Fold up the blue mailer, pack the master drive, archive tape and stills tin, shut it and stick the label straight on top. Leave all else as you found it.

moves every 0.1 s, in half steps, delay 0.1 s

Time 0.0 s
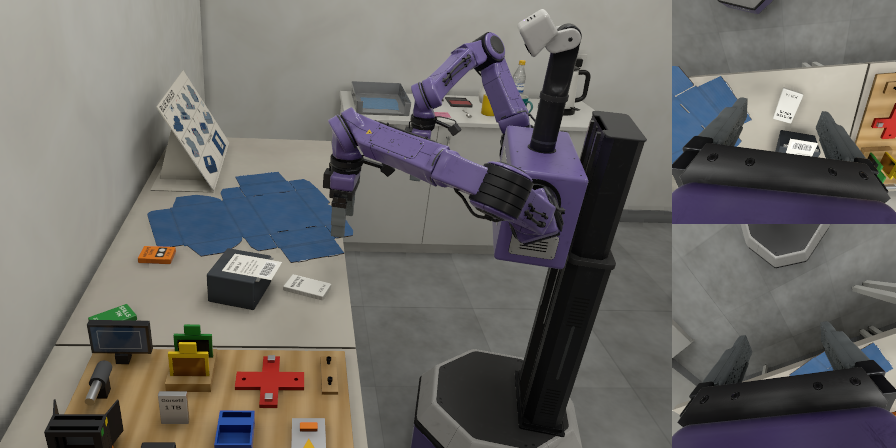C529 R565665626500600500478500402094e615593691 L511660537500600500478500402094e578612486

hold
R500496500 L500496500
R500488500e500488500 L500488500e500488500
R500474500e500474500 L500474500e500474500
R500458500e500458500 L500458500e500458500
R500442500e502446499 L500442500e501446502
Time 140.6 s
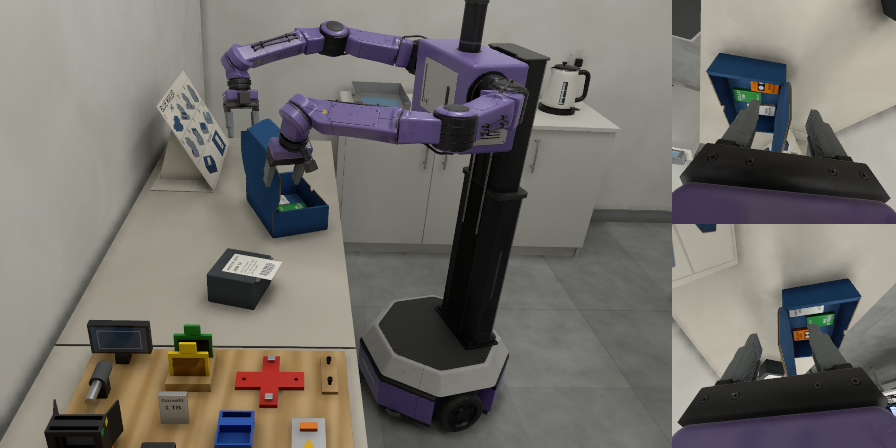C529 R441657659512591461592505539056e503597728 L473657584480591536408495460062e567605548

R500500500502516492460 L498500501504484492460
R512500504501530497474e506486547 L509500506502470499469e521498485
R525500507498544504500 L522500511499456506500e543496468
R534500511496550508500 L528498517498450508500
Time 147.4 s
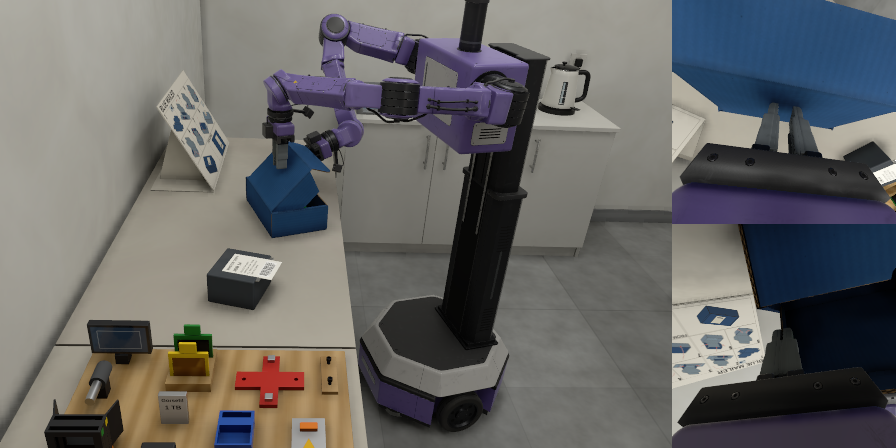C529 R471675658413534465537498407002e504593730 L469665627500600500540500408018e541601585

L500502500
hold
R500500500500500500516 L500502500500500500540
L500502500500500500540
L500502500500500500540
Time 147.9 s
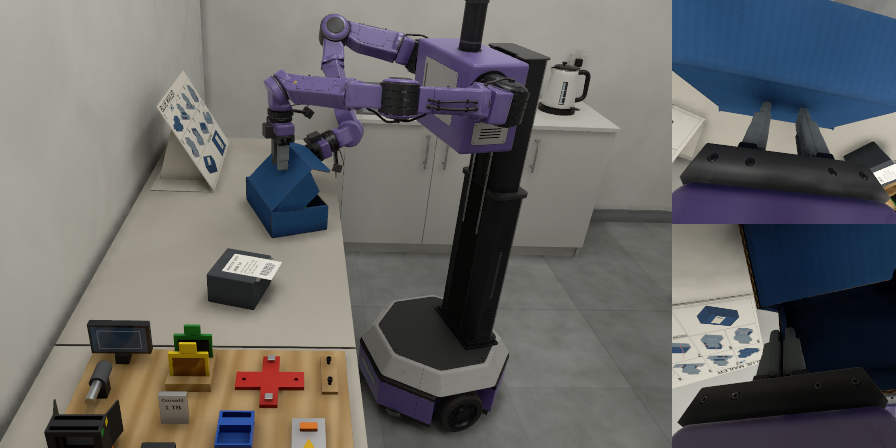C529 R471675658413534465537498407018e504593730 L469665627500600500540500408051e541601585

L500502500500500500536
hold
hold
R504498502500498500500 L500500500
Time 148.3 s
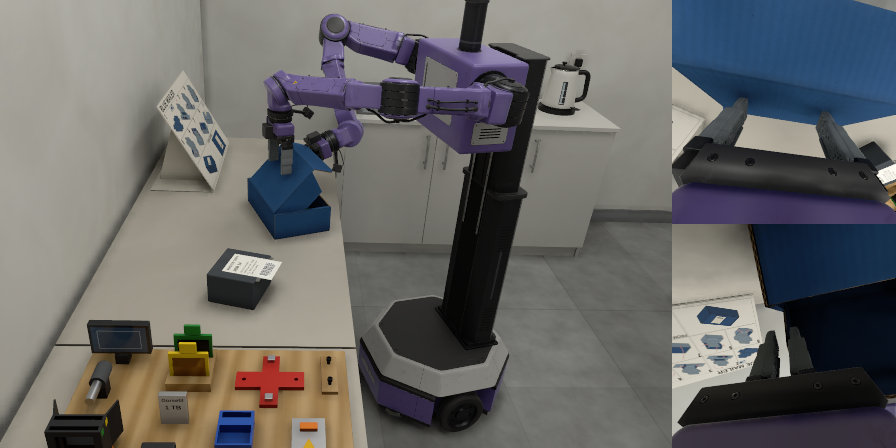C529 R471675658413534465537498407018e504593730 L469666627500600500540500408094e541601585

R517490515503496501500 L500500500500502500500
R532482529506492498500
R534478540504494495500
R527480542500498486500 L500498500
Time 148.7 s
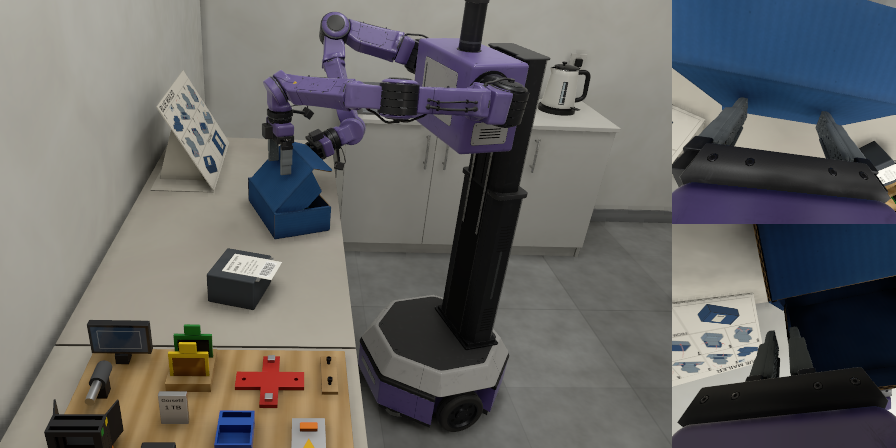C529 R474673661414536463540499408018e505590734 L469666627500600500539500408094e541601585

R517480539494500480500e522468567
R515476536492502474500e529472585
R523466526493500468500e537474596
R533454516492498464500e545470598
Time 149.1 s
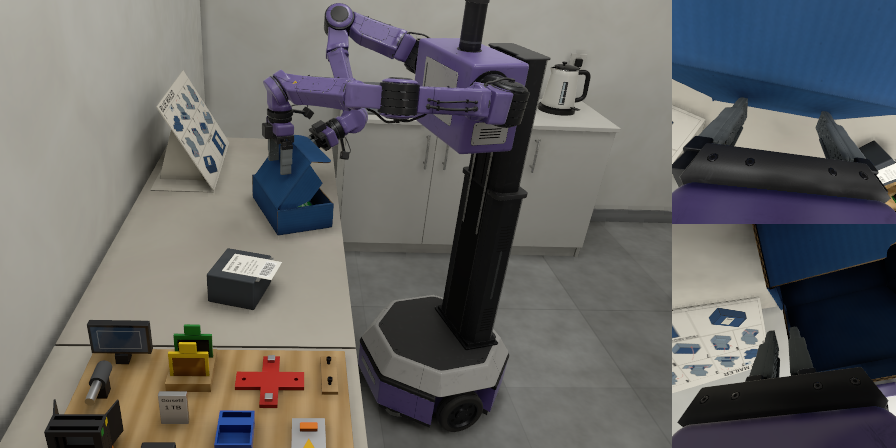C529 R477670666419544462539492408018e509585745 L469666627500600500539500408094e541601585

R542448505492494464500e548462581
R544452494493494466500e544456557
R543464478496494469500
R541476460496494469500
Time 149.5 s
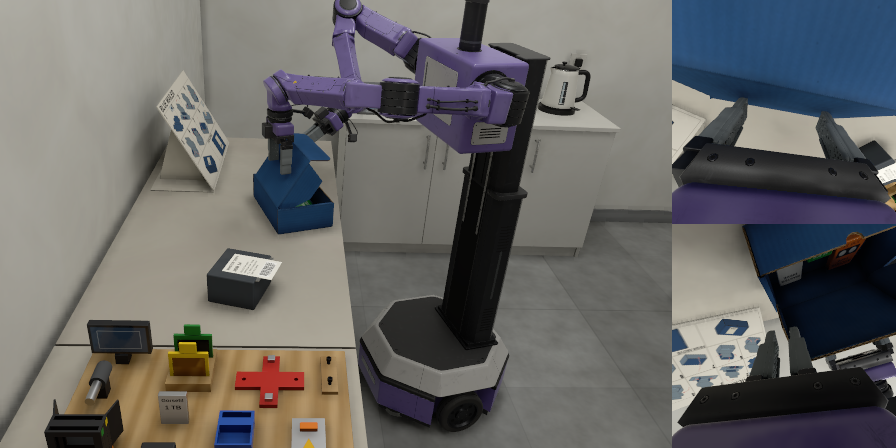C529 R483663667428556459539483409018e514581754 L469665627500600499539500408094e541601585

R542484435496492466500
R548490411494492463500 L500502500
R551496390495494467500 L503504501
R551506383496496473500 L506508501
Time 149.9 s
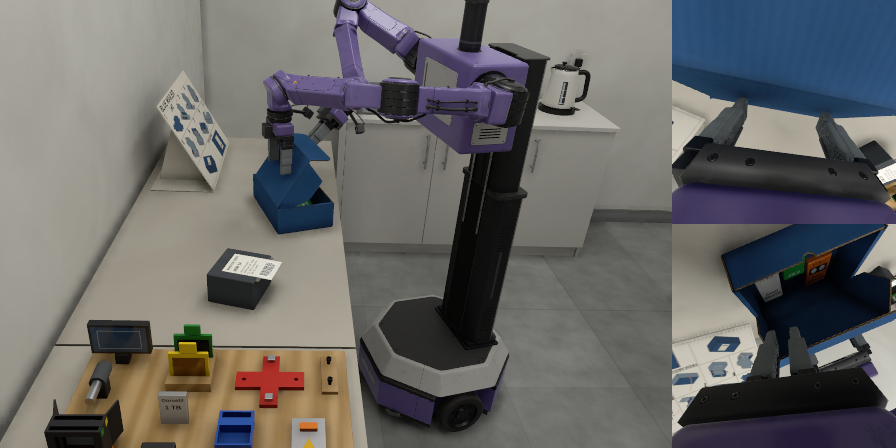C529 R489661658440566455538474411018e515575751 L469665627500600499539500408094e541601585

R540530410 L509512503
R526552443 L512512504
R509568474498498497500 L511512505
R496570491e472550470 L509512506
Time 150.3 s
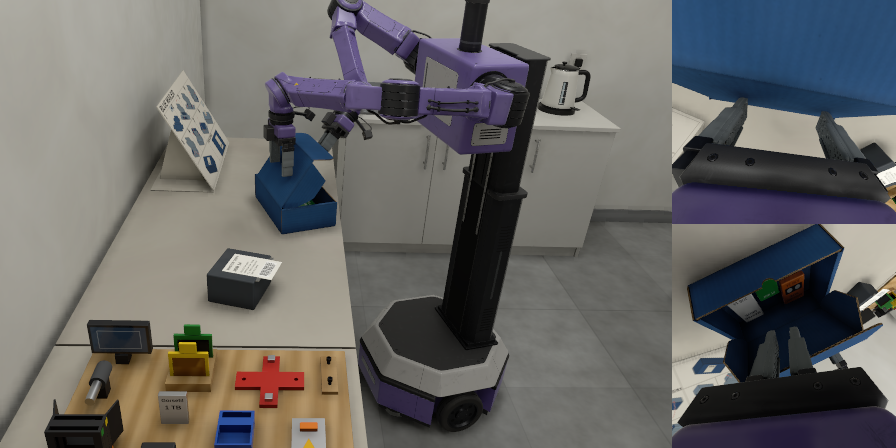C529 R495666644447571454537470412018e510576734 L471667628500600500539500408094e541601584

R484566494 L509514506
R480560492 L511516505
R475550488 L511516502
R472542488 L512516504
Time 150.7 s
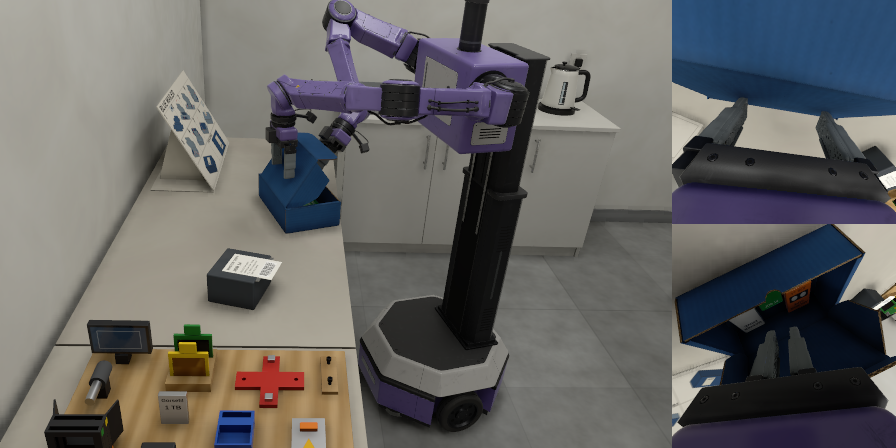C529 R492676643447571453537469412018e506583731 L472669628500600500539500408094e541602583

R473530489 L511518505
R474522491 L512520507
R480514492 L512522507
R487510495 L511522505
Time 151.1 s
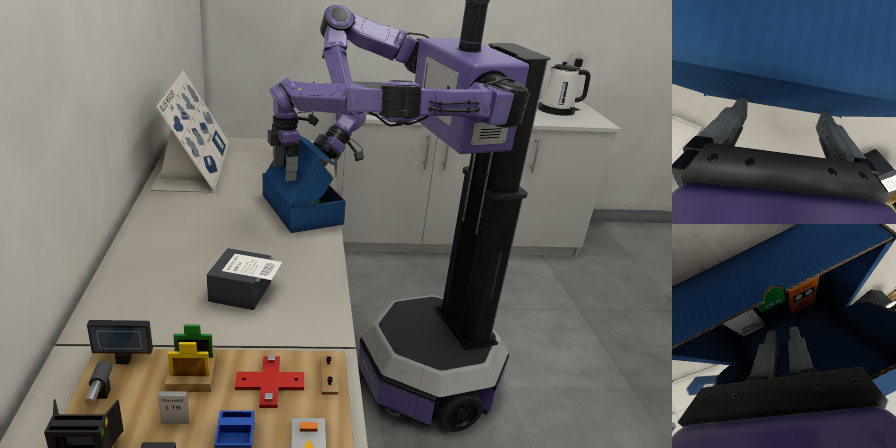C529 R489680641447570453537469412018e505586729 L473672629499600500540500408094e542602582

R496506498 L511522505
R504502502 L511522505
L511518505
R504500502
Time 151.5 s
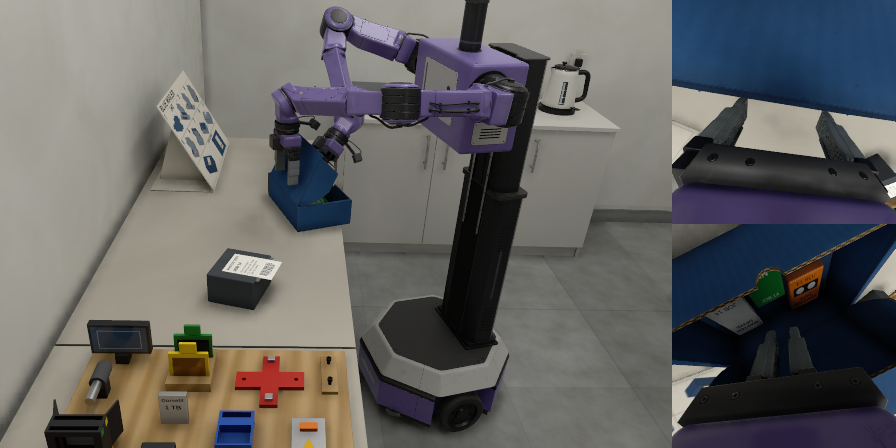C529 R488681641447570453537469412018e505587729 L474675629499600500540500408094e542603582

hold
hold
hold
R519494528502492499500 L505510504
R537490554502484499500e510508583 L508518504
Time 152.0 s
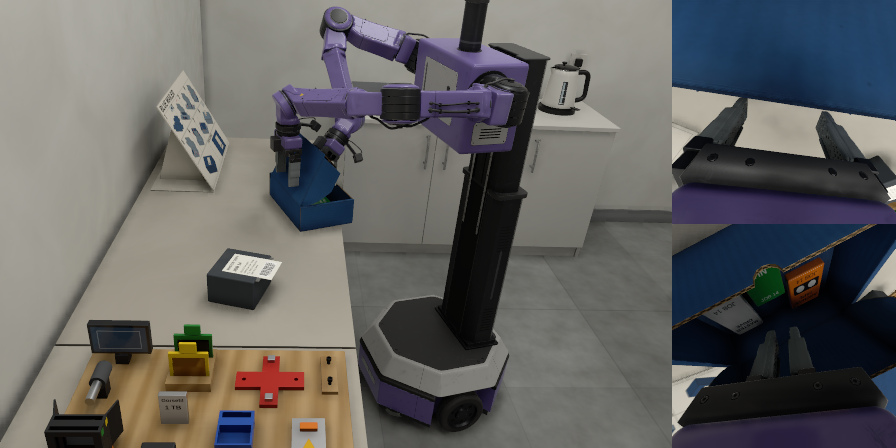C529 R489681641447570453537469412018e505587730 L474675629499600500540500408094e542603582

R547490579 L508528504
R543492592 L509534506e501522497
R525496600 L508538504e499524498
R508498596 L507540503e500526500
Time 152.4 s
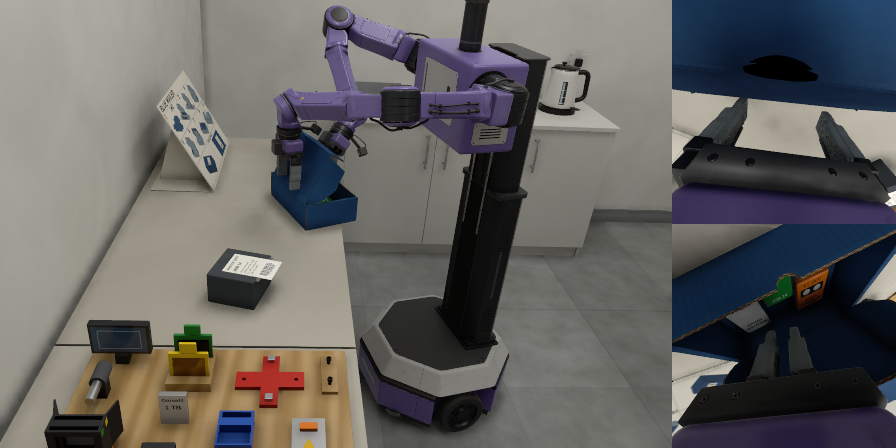C529 R495679652450571450543470415018e508588746 L476679630500600500539500408094e542606582

R499500573 L504538499
L502534499
R498500518 L502534499
hold
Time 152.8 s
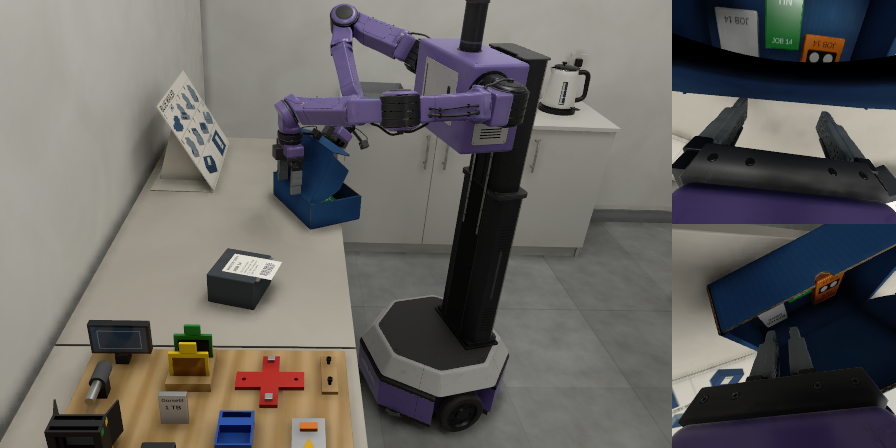C529 R496679663450571449543469415018e512588756 L476682630499600501540501409094e542608582

hold
hold
hold
hold
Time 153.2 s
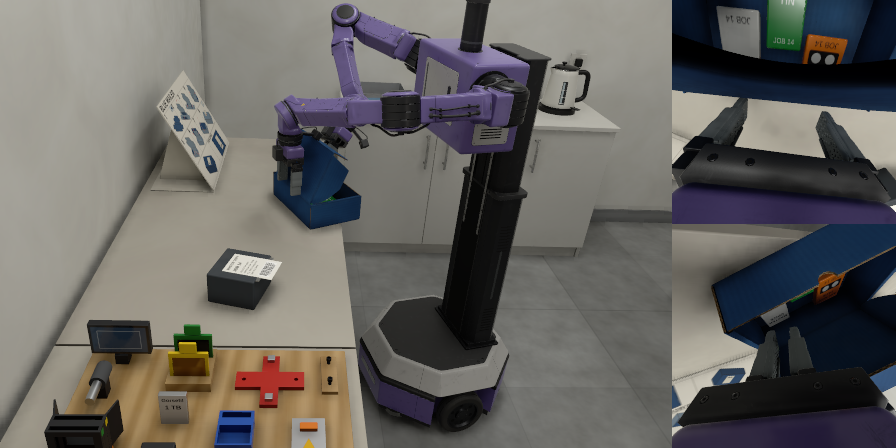C529 R495679664450571449543469415018e513588756 L476682630499600502541502409094e542608582

R494502499
R493504497
hold
hold
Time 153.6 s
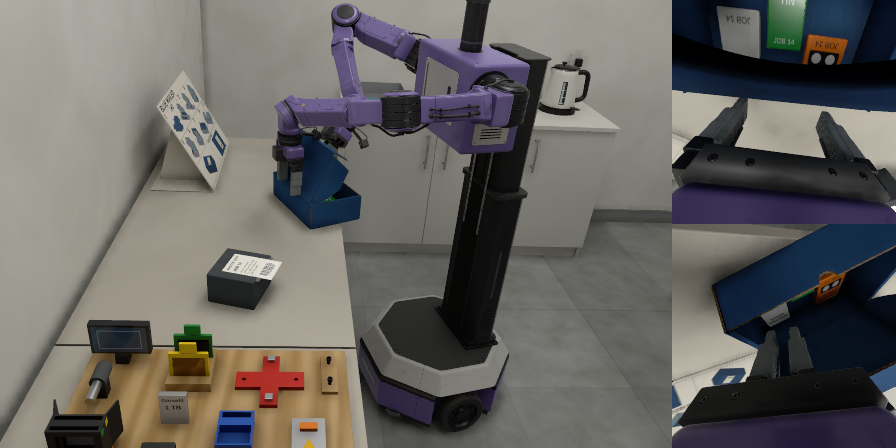C529 R495679664450571450543469415018e512588756 L476682630499600502541502409094e542608582

R494502499
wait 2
R481496522506496513500
R467490544511492524500
R458486555515490533500
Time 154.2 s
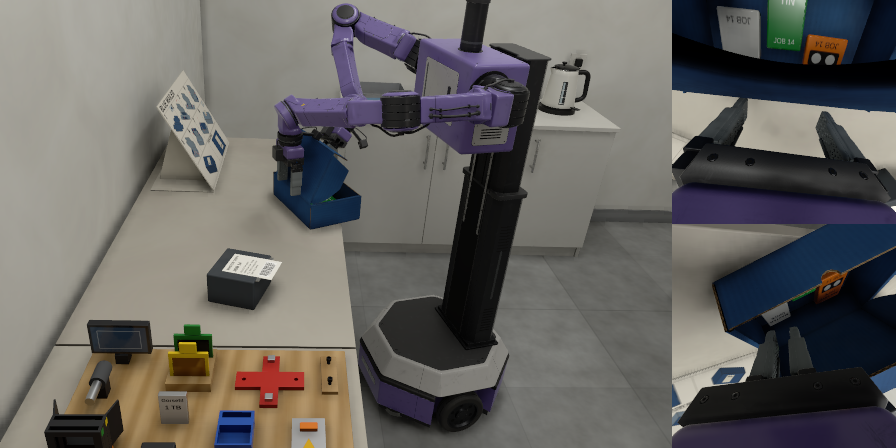C529 R494679666448570450545473415018e513588758 L476682630499600502541502409094e542608582

R457484551517490535500
R463482535517490535500
R463478520517490535500
R465472505516492530500e498484487
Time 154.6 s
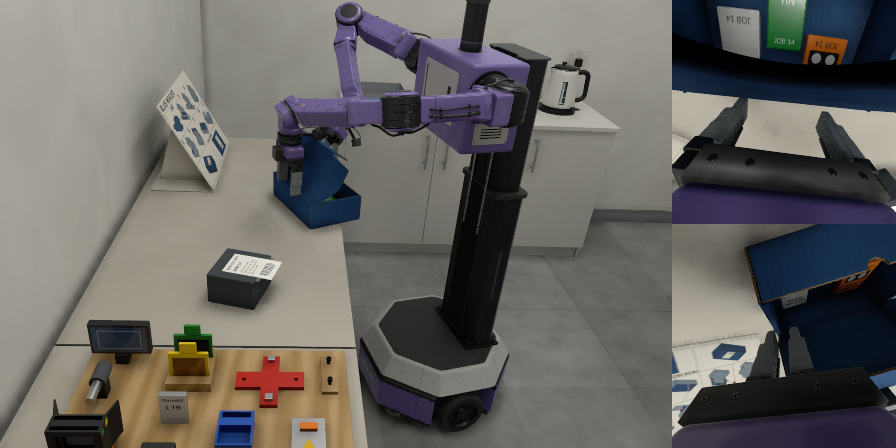C529 R488676673439563453554489416018e517588763 L476682630499600502541502409094e542608582

R463466492515492529500e494478480
R465466485511494524500e491474472
R469470483508496519500e492478474
R478480486505498511500e495484482
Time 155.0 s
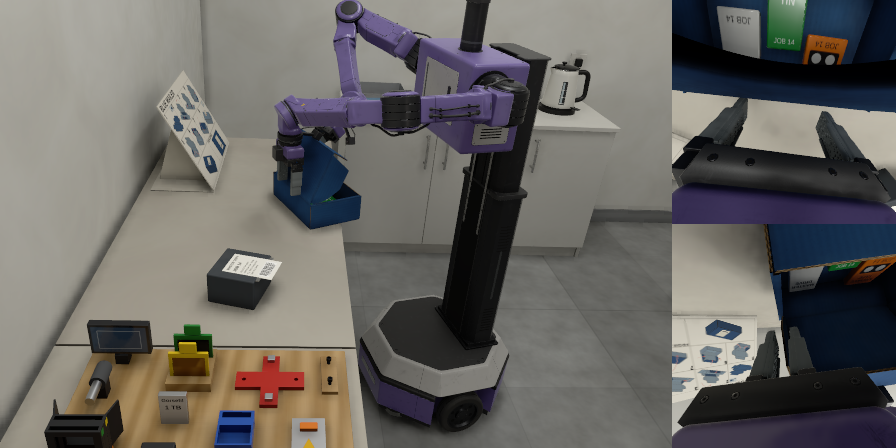C529 R483671671432557454557503418018e516584760 L476682630499600502541502409094e542608582

R484488491
R491496494
hold
hold
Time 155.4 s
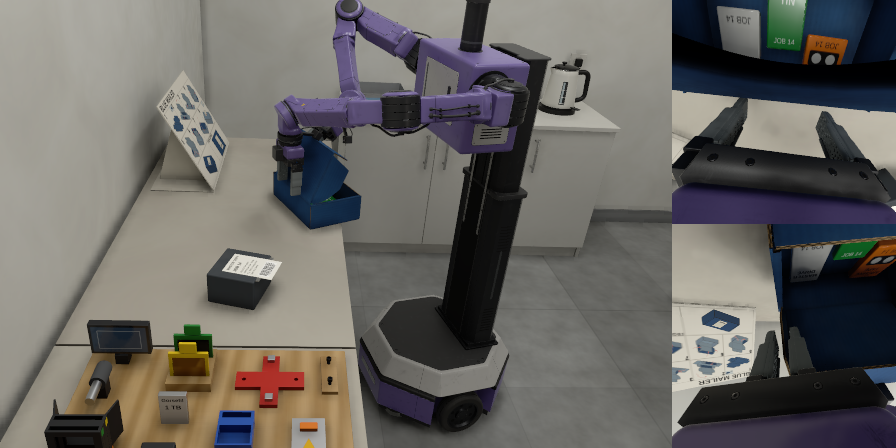C529 R482669670431556455557505418018e515583758 L476682630499600502541502409094e542608582

hold
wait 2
R497502499500500500482
hold
hold
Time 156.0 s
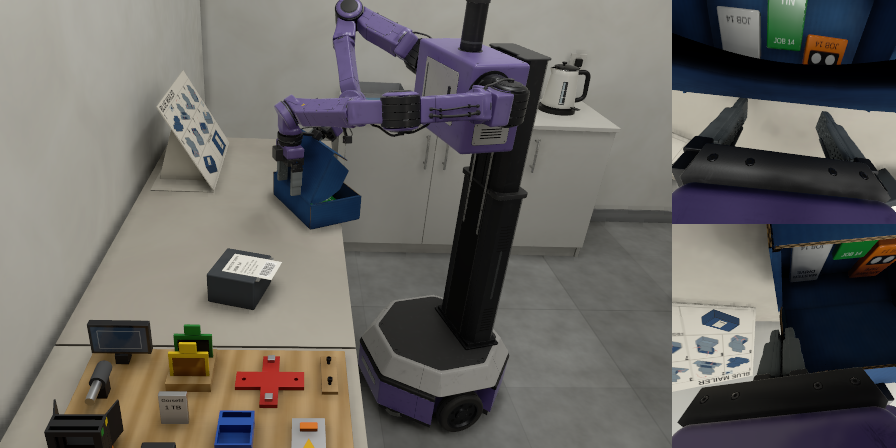C529 R482669670431556455557505418006e515583758 L476682630499600502541502409094e542608582

hold
L503504498
L506464498
R497504499 L511420502e507456488
R499506498497502502500 L516378506
R503506501495504503500 L524358510
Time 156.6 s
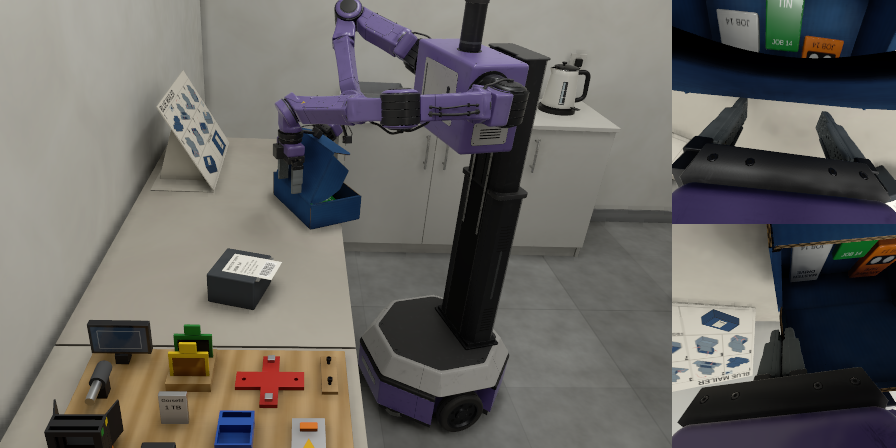C529 R482669670431556454558505418006e515584759 L476677631500600500540500408094e542603580

R504508499493508505500 L531364513e518426483
R504508499493508505500 L538380513498500501500
R506510498492508506500 L544398518498498501500
R506510498492508506500 L554414522498494504500
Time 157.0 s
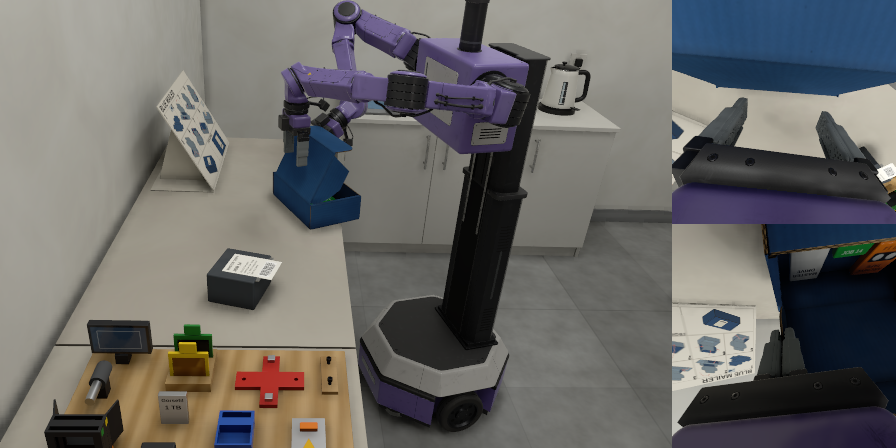C529 R482670670428552455555504416006e514587759 L481657632499600500539500408094e545592578

R506510498493508505500 L562432528497492507500e525442483
R504510499495506503500 L574448534494488509500e526448482
L588460539493488512500
L597474545492488513500
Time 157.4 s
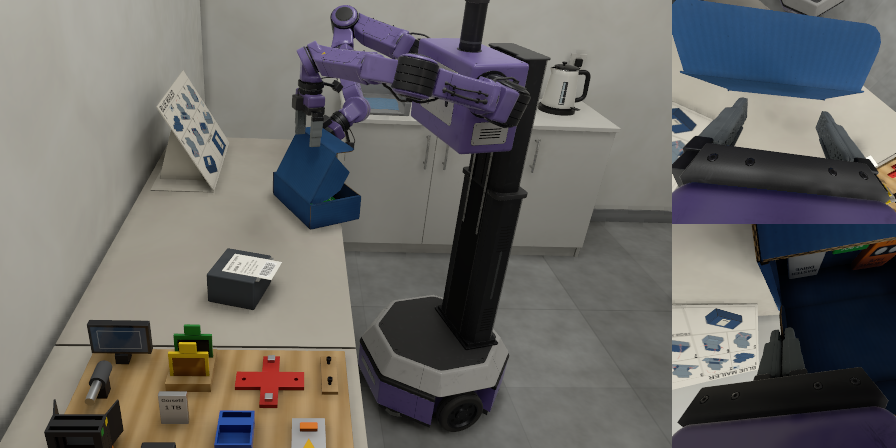C529 R483670670425549456552502414006e513591758 L490646636495600498543500410094e549583575

L604488550493490515500e525448497
L605504551492492513500e519456504
L604516550493496512500e512464511
L594528545493498512500e505472521
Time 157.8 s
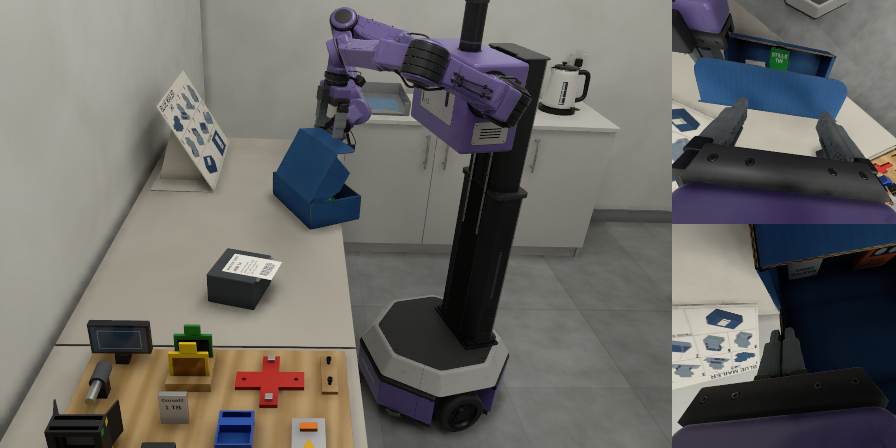C529 R483671670424548456551502414006e512591758 L506644644488599493548500412094e552576575

L579538538493500512500e500478524
L562550530493500515500e493488529
L547562523493500515500e487496533
L536580517490500517500e479506541
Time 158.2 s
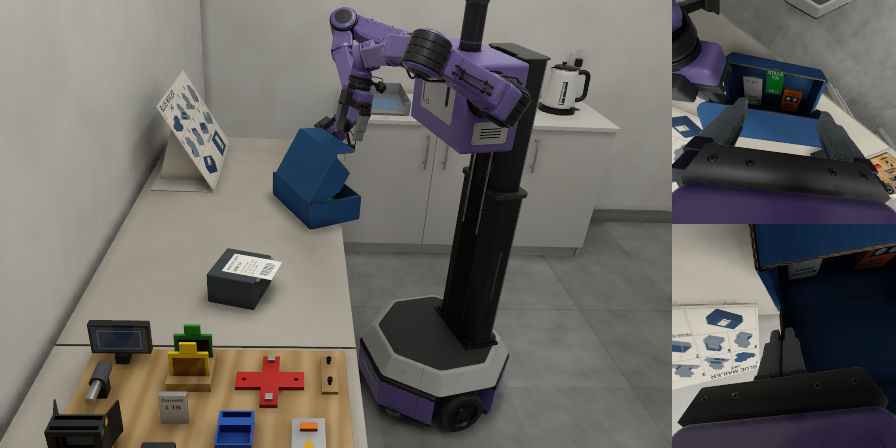C529 R483671670424548456551502414006e512591758 L518650650481598489548500412094e552573579

L525600512489500520500e472516551
L516620506487500521500e464530564
L509636503487500523500e458542570
L502642499490500521500e456556571
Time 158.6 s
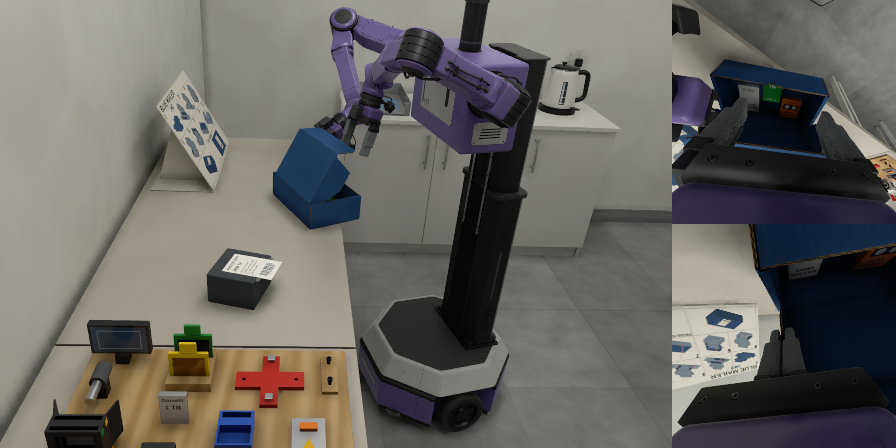C529 R483671670424548456551502414006e512591758 L522662651472595484549499413094e549575585

L494642495492500517500e459568560
L484622491495502513500e466570543
L479594487e476558526
L480560489
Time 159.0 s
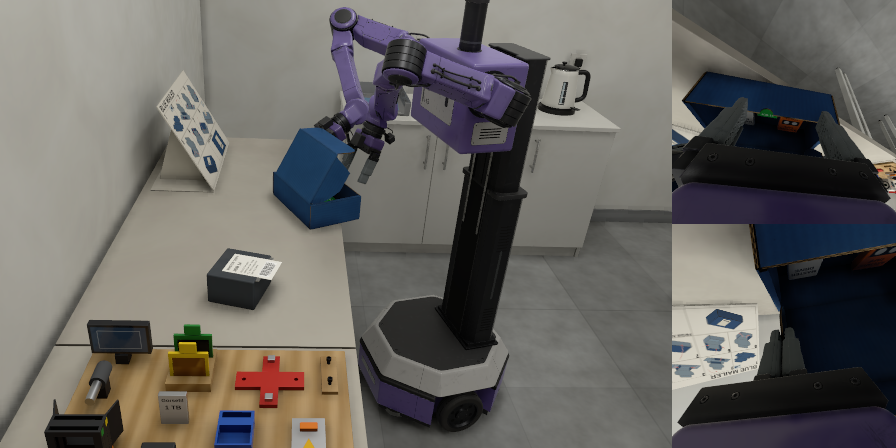C529 R483671670424548456551502414006e512591758 L521685651463590479549500413094e541586596

hold
hold
hold
L499502498
